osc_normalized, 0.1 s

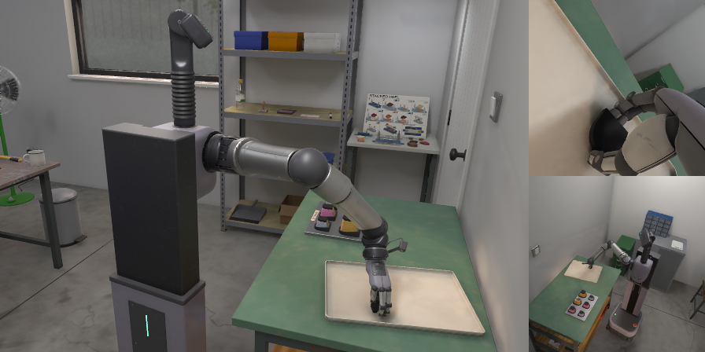R 42 -598 838, 0 0 -100, -91 -40 0, 41, tips 13 12 104, 20 66 105, 5 66 105, -8 34 52. Base. Camera -926 -713 1505, 86 40 -33, 43 -90 2

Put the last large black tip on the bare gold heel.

[0.001, -0.003, 0.019, 0.000, 0.000, 0.000, 0.35, 0.000, 0.000, 0.000, 0.000, 0.000, 0.000, 0.000, 0.000, 0.000, 0.000, 0.006, -0.010, 0.000, 0.000, 0.000]
